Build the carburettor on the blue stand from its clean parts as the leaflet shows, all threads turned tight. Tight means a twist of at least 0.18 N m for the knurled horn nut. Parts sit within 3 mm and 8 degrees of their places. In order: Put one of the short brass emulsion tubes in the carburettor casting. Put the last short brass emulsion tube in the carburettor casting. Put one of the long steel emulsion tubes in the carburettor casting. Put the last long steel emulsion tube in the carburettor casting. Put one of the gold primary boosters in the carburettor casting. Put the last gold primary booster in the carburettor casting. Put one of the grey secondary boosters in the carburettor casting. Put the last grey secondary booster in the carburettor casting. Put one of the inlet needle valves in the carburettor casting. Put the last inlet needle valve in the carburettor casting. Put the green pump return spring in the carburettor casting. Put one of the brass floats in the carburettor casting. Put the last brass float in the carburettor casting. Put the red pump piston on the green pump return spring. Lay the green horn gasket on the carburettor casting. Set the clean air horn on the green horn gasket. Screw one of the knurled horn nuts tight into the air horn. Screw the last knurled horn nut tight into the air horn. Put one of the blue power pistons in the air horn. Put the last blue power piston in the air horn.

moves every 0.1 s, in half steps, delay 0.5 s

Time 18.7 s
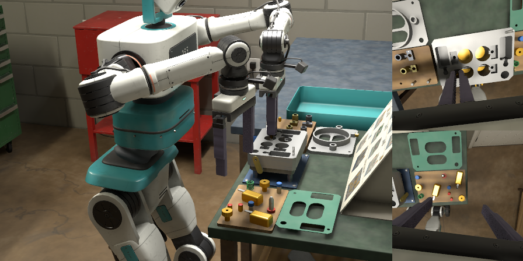C523 R513661578500600500450500413128e442610560 L544678661500600500468500405009e557609735

L500500500500500500507
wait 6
L501492502
L501476502
L502458508500500500509
L505444522
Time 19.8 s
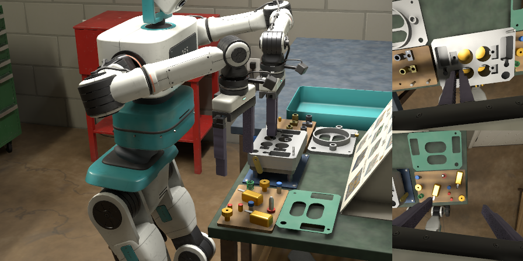C523 R513661578500600500450500413128e442610560 L544679661500600500468500405009e557609735

L509444545e498468544
L513458570
L517480590
L520502600
L520516600
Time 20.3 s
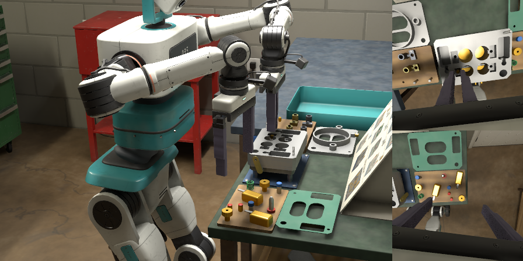C523 R513661578500600500450500413128e442610560 L544673662500600500468500405016e556607736

L520526600
L519534598e478522597
L520540596
L519544594
L518550592
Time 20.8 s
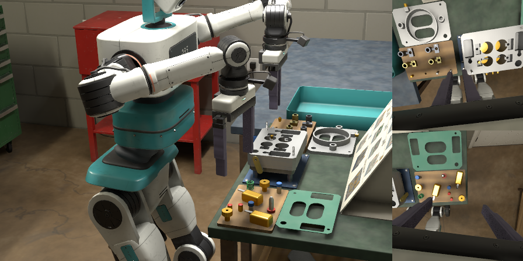C523 R513661578500600500450500413128e442610560 L549665682500600499468499405025e556604757

L516554584
L515556573
L510552555
L506540529
L502524508
